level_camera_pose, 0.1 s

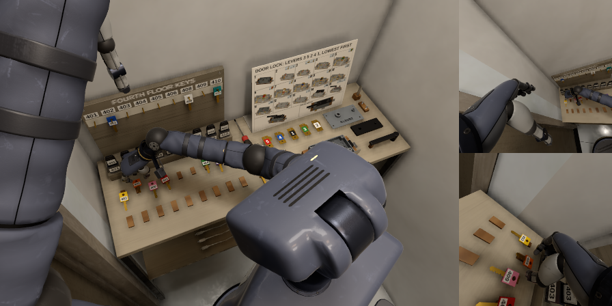R -309 1005 548, -3 100 9, -95 0 -31, 22, tips 15 21 124, 15 73 125, 7 44 74, -10 41 66, -21 39 60. L -175 300 339, 0 100 0, 73 0 -69, 96, tips 15 12 123, 21 -106 124, 4 -106 125, -13 -107 122, -28 -104 102. Base. Camera 1061, 1 84 55, 100 -1 0
R423751387497600509405500469022t500500500i500500500m500500500r500500500l500500500 L456575335500600500573500431096t500500500i500500500m500500500r500500500l500500500 B500500500

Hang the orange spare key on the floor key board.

R423752387498600507405500469022
